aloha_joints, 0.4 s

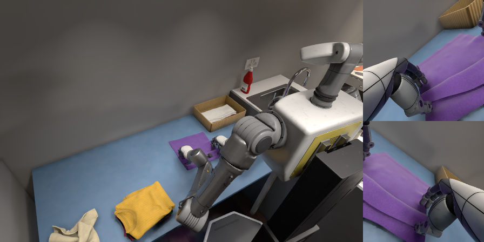R joints 52 16 -114 98 -3 -85 125, 463 48 34, 18 1 -98, 98 4 18, 43, tips 14 21 134, 25 80 136, 7 80 135, -12 81 131. L joints -9 35 -40 108 -23 -49 64, 460 260 34, 18 1 -98, -98 -3 -18, 43, tips 14 -21 134, 25 -81 135, 7 -80 135, -11 -81 132. Torso joints 905. Base. Camera -290 675 1081, 68 -33 -66, -39 -92 5
[-0.159, 0.615, -0.705, 1.893, -0.399, -0.848, 1.125, 0.41, 0.014, -0.021, 0.134, 0.025, -0.081, 0.135, 0.007, -0.080, 0.135, -0.011, -0.081, 0.132, 0.903, 0.284, -1.983, 1.704, -0.048, -1.492, 2.185, 0.41, 0.014, 0.021, 0.134, 0.025, 0.080, 0.136, 0.007, 0.080, 0.135, -0.012, 0.081, 0.131, 0.905, 0.000, 0.000, 0.000]

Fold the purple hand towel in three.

[-0.085, 0.608, -0.704, 1.842, -0.343, -0.850, 1.109, 0.42, 0.014, -0.021, 0.134, 0.025, -0.080, 0.135, 0.006, -0.080, 0.135, -0.011, -0.081, 0.132, 0.935, 0.289, -1.964, 1.648, -0.017, -1.417, 2.172, 0.42, 0.014, 0.021, 0.134, 0.024, 0.081, 0.136, 0.007, 0.081, 0.135, -0.012, 0.081, 0.131, 0.905, 0.000, 0.000, 0.000]
